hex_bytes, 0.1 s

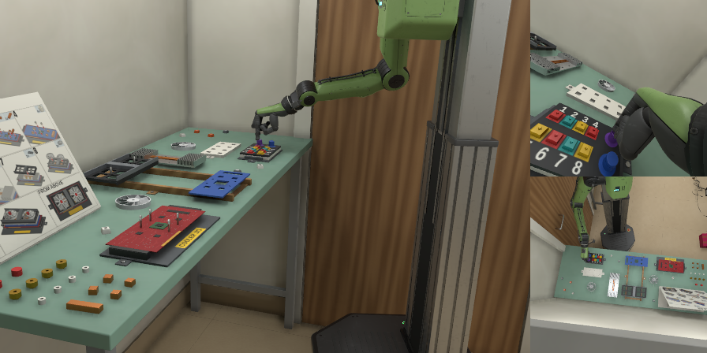R -10 405 1861, -29 96 0, -90 -27 35, 0, tips 21 44 80, 17 49 125, 6 44 75, -10 40 66. Base. Camera 454, 1 28 96, 100 -3 0

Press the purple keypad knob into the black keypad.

800800800800800800FFF800800800800800800800800800800800800800800800
